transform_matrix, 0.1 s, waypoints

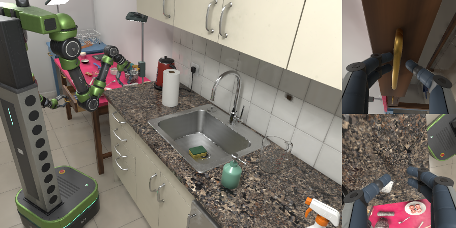R 449 -300 1045, 5 -2 -100, -81 59 -5, 29, tips 0 -24 145, 12 22 146, -12 22 146. L 508 410 676, 98 -19 0, 0 -1 -100, 23, tips 0 21 145, 12 -19 146, -12 -20 147. Base. Camera -853 -1396 1774, 76 42 -50, 51 -86 5
right matrix: -0.585 -0.809 0.051 0.449 -0.811 0.585 -0.016 -0.300 -0.017 -0.050 -0.999 1.045; gripper: 0.029; thumb: 0.000 -0.024 0.145; index: 0.012 0.022 0.146; middle: -0.012 0.022 0.146
left matrix: -0.191 0.003 0.982 0.508 -0.982 -0.005 -0.190 0.410 0.004 -1.000 0.004 0.676; gripper: 0.023; thumb: 0.000 0.021 0.145; index: 0.012 -0.019 0.146; middle: -0.012 -0.020 0.147
base: 0.000 0.000 0.000

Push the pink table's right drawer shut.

right matrix: -0.576 -0.817 0.042 0.449 -0.818 0.576 -0.016 -0.300 -0.011 -0.043 -0.999 1.045; index: 0.012 0.023 0.146; middle: -0.012 0.023 0.146
left matrix: -0.190 -0.025 0.982 0.580 -0.982 0.008 -0.190 0.373 -0.003 -1.000 -0.026 0.675; gripper: 0.025; index: 0.012 -0.022 0.149
